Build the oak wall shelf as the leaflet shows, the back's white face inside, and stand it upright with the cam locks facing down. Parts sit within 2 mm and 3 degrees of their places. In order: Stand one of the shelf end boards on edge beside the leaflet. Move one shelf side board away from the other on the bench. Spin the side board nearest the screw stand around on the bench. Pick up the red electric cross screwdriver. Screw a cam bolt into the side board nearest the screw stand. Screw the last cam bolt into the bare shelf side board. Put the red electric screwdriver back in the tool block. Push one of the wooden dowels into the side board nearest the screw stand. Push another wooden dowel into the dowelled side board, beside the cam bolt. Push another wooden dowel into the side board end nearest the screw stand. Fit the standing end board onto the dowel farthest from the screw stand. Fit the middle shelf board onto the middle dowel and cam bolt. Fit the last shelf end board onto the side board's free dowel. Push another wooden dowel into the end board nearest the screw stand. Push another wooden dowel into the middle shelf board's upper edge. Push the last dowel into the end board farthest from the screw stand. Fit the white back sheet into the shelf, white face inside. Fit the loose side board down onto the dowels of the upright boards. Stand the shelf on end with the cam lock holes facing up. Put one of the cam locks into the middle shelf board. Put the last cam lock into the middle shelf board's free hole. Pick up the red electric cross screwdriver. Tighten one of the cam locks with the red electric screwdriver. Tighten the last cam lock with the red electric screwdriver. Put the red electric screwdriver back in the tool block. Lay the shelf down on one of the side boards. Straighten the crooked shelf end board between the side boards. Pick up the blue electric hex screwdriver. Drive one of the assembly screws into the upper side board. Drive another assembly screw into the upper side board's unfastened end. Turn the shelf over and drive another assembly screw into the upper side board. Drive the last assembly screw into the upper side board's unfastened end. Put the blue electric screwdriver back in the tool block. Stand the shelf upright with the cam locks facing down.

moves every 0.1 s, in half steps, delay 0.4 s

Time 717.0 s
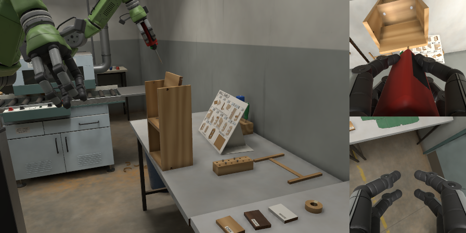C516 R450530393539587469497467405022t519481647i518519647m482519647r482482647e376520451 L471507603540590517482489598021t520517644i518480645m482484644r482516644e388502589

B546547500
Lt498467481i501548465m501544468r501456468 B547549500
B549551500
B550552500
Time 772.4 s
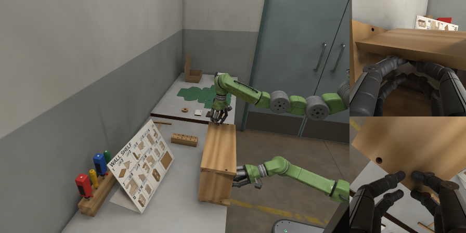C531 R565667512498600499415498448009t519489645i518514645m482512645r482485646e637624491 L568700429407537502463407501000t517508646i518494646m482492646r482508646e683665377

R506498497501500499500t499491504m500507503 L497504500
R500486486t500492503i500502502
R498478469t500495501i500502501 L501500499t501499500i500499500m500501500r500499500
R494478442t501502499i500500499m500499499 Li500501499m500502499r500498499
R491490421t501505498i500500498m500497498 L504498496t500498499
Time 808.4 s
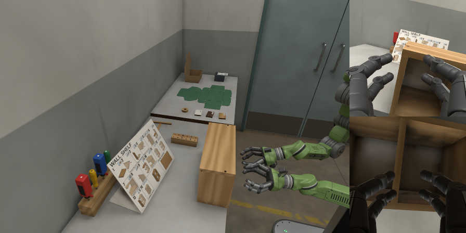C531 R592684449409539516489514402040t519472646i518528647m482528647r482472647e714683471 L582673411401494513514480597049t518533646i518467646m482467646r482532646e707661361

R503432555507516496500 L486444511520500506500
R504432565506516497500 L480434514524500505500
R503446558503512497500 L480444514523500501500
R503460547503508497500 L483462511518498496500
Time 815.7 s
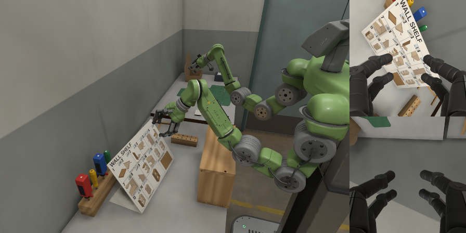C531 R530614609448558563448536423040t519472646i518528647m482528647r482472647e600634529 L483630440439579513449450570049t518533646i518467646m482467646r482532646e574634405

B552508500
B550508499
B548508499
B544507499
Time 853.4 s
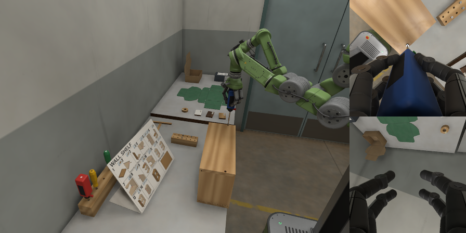C531 R600594617448558563447536424040t519472646i518528647m482528647r482472647e666614536 L581633507502600500448501585020t521517644i518481645m482485644r482517644e628588450

hold
hold
hold
hold
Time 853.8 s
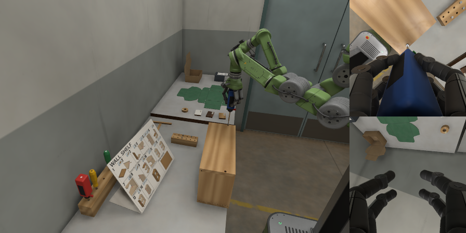C531 R600594617448558563447536424040t519472646i518528647m482528647r482472647e666614536 L581633507502600500447501585020t522517644i518481645m482485644r482517644e628589450

Li501548467m501542470r501455468
Lt496468481i501548467m501542470r501455468
Li501548467m501542470r501455468
Li501548467m501542470r501455468
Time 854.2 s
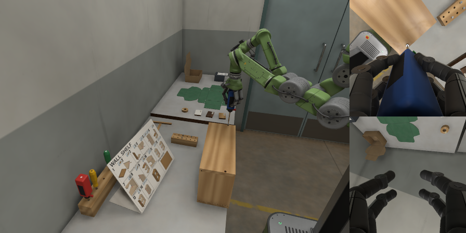C531 R600594617448558563447536424040t519472646i518528647m482528647r482472647e666614536 L581634507502600500447501585020t522517644i518481645m482485644r482517644e628589450

Li501548467m501542470r501455468
Li501548467m501542470r501455468
Li501548466m501542469r501455467
Re500500500 L502506496i502548466m502542469r502455467e499520501
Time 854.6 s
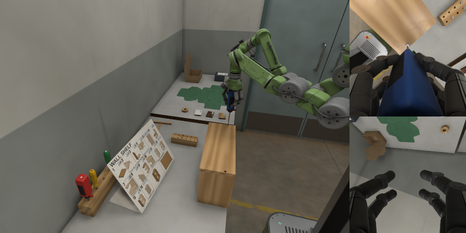C531 R600594617448558563447536424040t519472646i518528647m482528647r482472647e666614536 L581634507502600500447501585020t522517644i518481645m482485644r482517645e628589450

L503508494i502548467m502542470r502455468e497522500
L503510492i502548467m502542470r502455468e500518497
L500512489i502548467m502542470r502455468e500516494
L500514489i502548467m502542470r502455468
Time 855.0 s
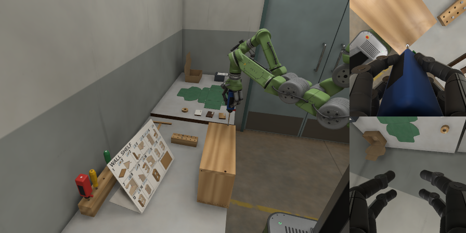C531 R600594617448558563447536424040t519472646i518528647m482528647r482472647e666614536 L581634507502600500447501585020t522517644i518481645m482485644r482517644e628590450

L502518490i502548467m502542470r502455468
L500520492i502548467m502542470r502455468
L500522494i502548467m502542470r502455468
L500522494i502548466m502542470r502455468
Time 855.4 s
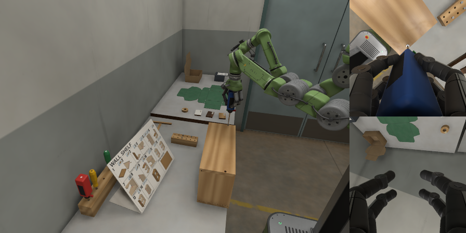C531 R600594617448558563447536424040t519472646i518528647m482528647r482472647e666613536 L580635507502600501447500585020t522517644i518481645m482485644r482516644e628592449

hold
hold
hold
hold
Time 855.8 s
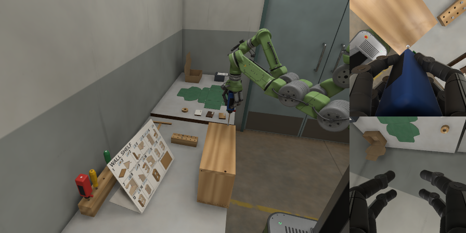C531 R601594617448558563447536424040t519472646i518528647m482528647r482472647e666613536 L580635506502600502447500585020t522516644i518481645m482485644r482516644e628593449

hold
L503522494499510501500
L503524494
L502526493
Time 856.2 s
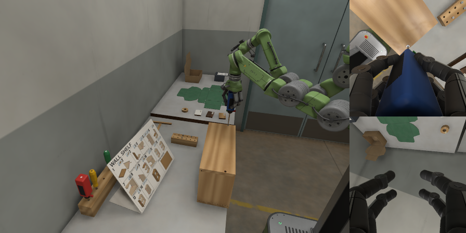C531 R601594617448558563447536424040t519472646i518528647m482528647r482472647e666613536 L580635506502600502447500585020t522516644i518481645m482486644r482516644e628593449

hold
hold
hold
hold
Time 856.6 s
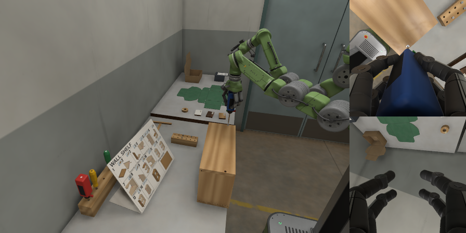C531 R601594617448558563447536424040t519472646i518528647m482528647r482472647e666613536 L580636506502600502447500585019t523516644i518480645m482486644r482516644e628593449

hold
L502528496
hold
Li500548467m500541469r500456468
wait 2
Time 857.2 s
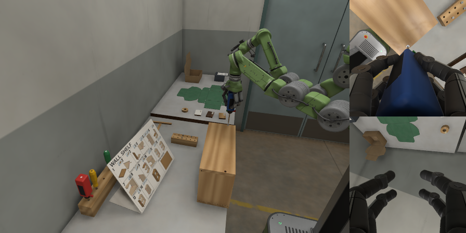C531 R601594617448558563447536424040t519472646i518528647m482528647r482472647e666613536 L580636506502600502447499585019t523516644i518480645m482486644r482516644e628593449

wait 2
L502512493
L502500493
L502498496
hold
L504498493
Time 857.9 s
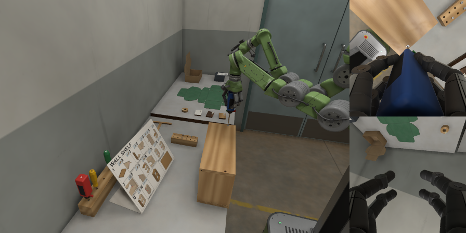C531 R601594617448558563447536424040t519472646i518528647m482528647r482472647e666613536 L580636506502600502447500585019t523516644i518480645m482486644r482517644e628593449

L504498493500508503500
L503498494500498503500
L503498494500490500500
L502498496500494500500
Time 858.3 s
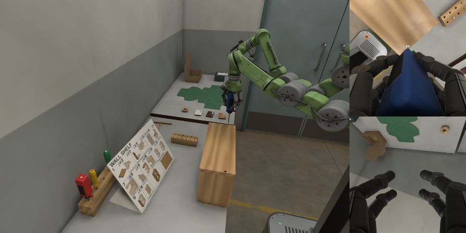C531 R600594617448558563447536423040t519472646i518528647m482528647r482472647e666613536 L580636506503600501447501585019t523516644i518480645m482486644r482516644e628592449

L502498496
hold
hold
L503486494
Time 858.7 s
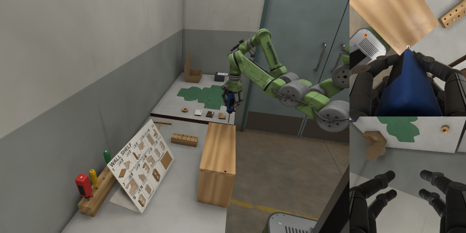C531 R600594617448558563447536424040t519472646i518528647m482528647r482472647e666613536 L580636506503600501442500581019t522516644i518481645m482485644r482516644e628592449

L503474494
L503462494
L506466494
L506478494
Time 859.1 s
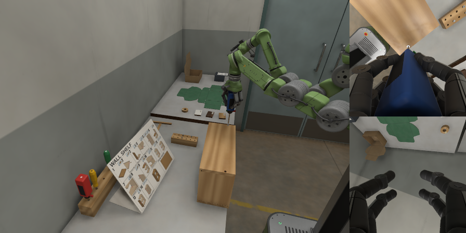C531 R600594617448558563447536424040t519472646i518528647m482528647r482472647e666613536 L580635506503600501442501581020t522516644i518481645m482485644r482516644e628592449

L504490496
hold
hold
hold
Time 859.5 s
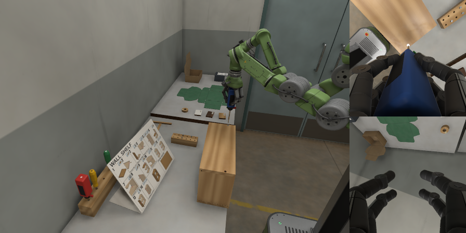C531 R600594617448558563447536424040t519472646i518528647m482528647r482472647e666613535 L580630506502600501442500581020t522516644i518481645m482485644r482516644e628588449

B501497500
B503492500
B505485500
B508479500
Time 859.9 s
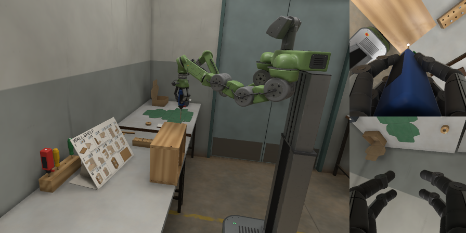C517 R528552735444558559453536420040t519472646i518528647m482528647r482472647e601571659 L517587623502600501436500577020t522516644i518481645m482485644r482516644e569545569

B510473500
B512468500
B513464500
B515460500
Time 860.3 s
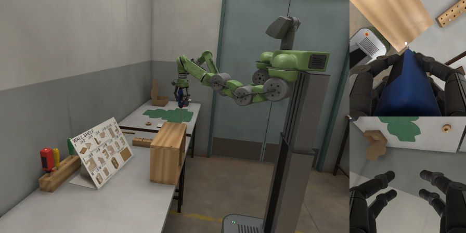C517 R528551738444557559453537420040t519472646i518528647m482528647r482472647e600571662 L516587626502600502436500577020t522516644i518481645m482485644r482516644e569545573

Lt496468481m499543468r499456469 B517455500
B518451501
B519449501
B520446500
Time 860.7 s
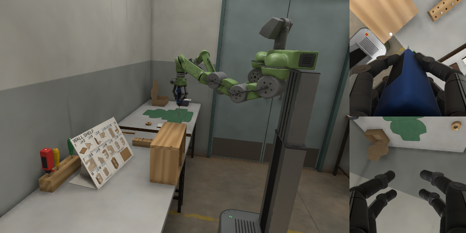C517 R525552754444558559453536420040t519472646i518528647m482528647r482472647e598571676 L514587642502600501436500577020t522516644i518481645m482485644r482516644e567545587

B521444500
B521443500
B521443500
B521443500
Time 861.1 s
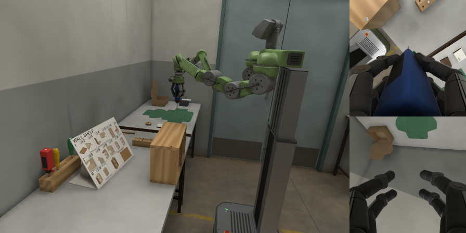C517 R521551776443558559453536420040t519472646i518528647m482528647r482472647e594571698 L510587664502600501436500577020t522516644i518481645m482485644r482516644e563545608

B521444500
B520445500
B520447500
B519450501
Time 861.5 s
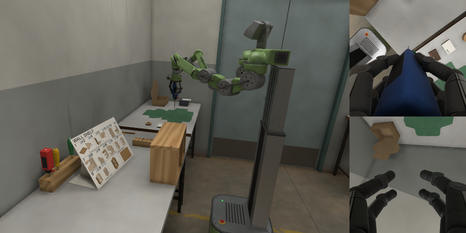C517 R517552803444558559453536419040t519472646i518528647m482528647r482472647e590571723 L506587691502600501436500577020t522516644i518481645m482485644r482516644e559545634

B517453501
B516457500
B514461500
B513466500
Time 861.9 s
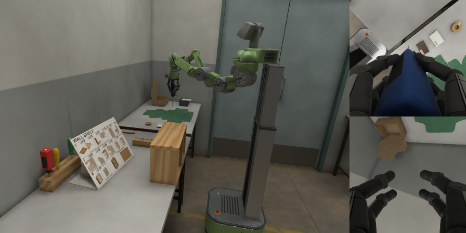C517 R513552827443558559453536419040t519472646i518528647m482528647r482472647e586571748 L502587715502600501436500577020t522516644i518481645m482485644r482516644e555545659

Lt497468481i499547467m499543467r499456469 B511471500
B509477500
B506483500
B504489500
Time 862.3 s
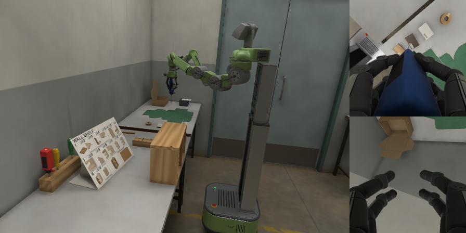C517 R510552846443558559453536419040t519472646i518528647m482528647r482472647e583571768 L499587734502600501436501576020t522516644i518481645m482485644r482516644e552545679

B502494500
hold
hold
hold
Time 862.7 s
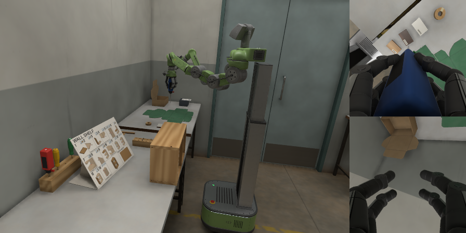C517 R508552856443558559453536419040t519472646i518528647m482528647r482472647e581571779 L497587744502600501436501577019t522516644i518481645m482485644r482516644e550545690

hold
hold
L494512471500494500500
L485526443498486501500
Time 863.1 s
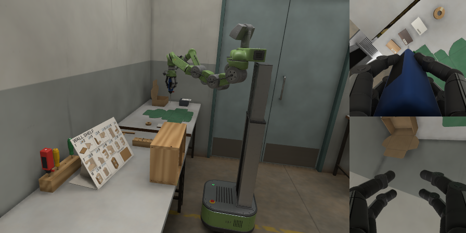C517 R508551856443558559453536419040t519472646i518528647m482528647r482472647e581571781 L497587744502600501436500576019t522516644i518481645m482485644r482516644e550545691

L479534427500484500500
L478530428500484500500i499547468m499543467r499456469
L482526440500488500500i499547468m499543467r499456469
L488518453500490500500i499547468m499543467r499456469
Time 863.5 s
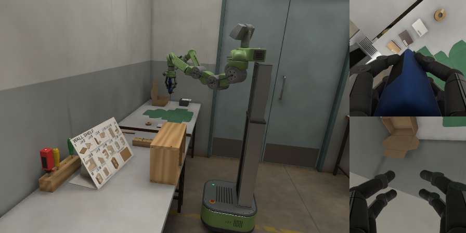C517 R508552857443558559453536419040t519472646i518528647m482528647r482472647e581571781 L496589741502600501433501574019t522516644i518481645m482485644r482516644e550546690

L491516461500492500500i499547467m499543466r499456469e495514481
L491516464498492501500i499547467m499543466r499456469e495512481
L487516459498492501500i499547468m499543467r499456469e495514481
L486516455500490500500i499547468m499543467r499456469e492514478
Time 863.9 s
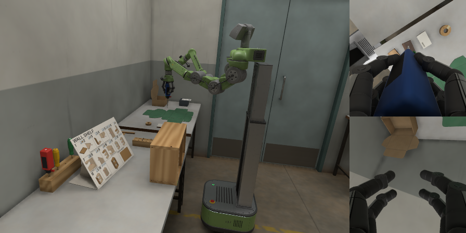C517 R508551856443558559453536419040t519472646i518528647m482528647r482472647e581571781 L491596728502600502426500567019t522516644i518481645m482485644r482516644e549554682

L486518452500490500500i499547467m499543466r499456469
L488518453500490500500i499547467m499543466r499456469
L487518456500490500500i499547467m499543466r499456469
L489516458500492500500i499547467m499543466r499456469
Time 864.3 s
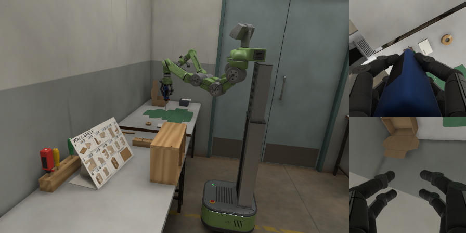C517 R508552857443558559453536419040t519472646i518528647m482528647r482472647e581571781 L488600720501600501422500562019t522516644i518481645m482485644r482516644e549558677

L490516459500492500500i499547467m499543466r499456469
L490514462500492500500i499547467m499543466r499456469
L487516459500492500500i499547467m499543466r499456469
L487518456500490500500i499547468m499543466r499456469
